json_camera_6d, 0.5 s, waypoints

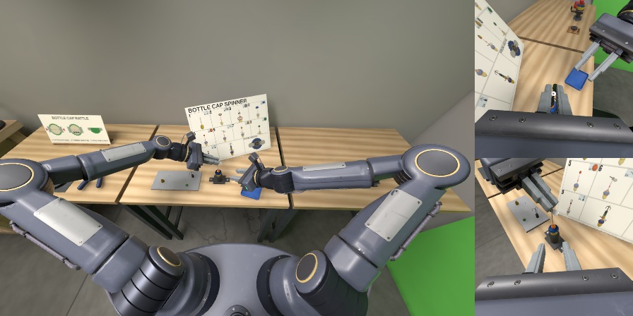R -7 69 660, -67 1 74, 57 -63 52, 31. L -93 13 681, 81 23 54, 20 75 -62, 8. Base. Camera 685, 0 -64 -77
{"right": {"position": [-0.007, 0.069, 0.660], "rotation": [-0.472, -0.776, -0.419, 0.573, -0.631, 0.523], "gripper": 0.031}, "left": {"position": [-0.093, 0.013, 0.681], "rotation": [0.547, -0.616, -0.568, 0.202, 0.755, -0.624], "gripper": 0.008}, "base": [0.000, 0.000, 0.000]}

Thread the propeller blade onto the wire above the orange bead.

{"right": {"position": [-0.007, 0.069, 0.660], "rotation": [-0.472, -0.776, -0.419, 0.573, -0.631, 0.523], "gripper": 0.031}, "left": {"position": [-0.093, 0.017, 0.686], "rotation": [0.547, -0.616, -0.568, 0.202, 0.755, -0.624], "gripper": 0.007}, "base": [0.000, 0.000, 0.000]}
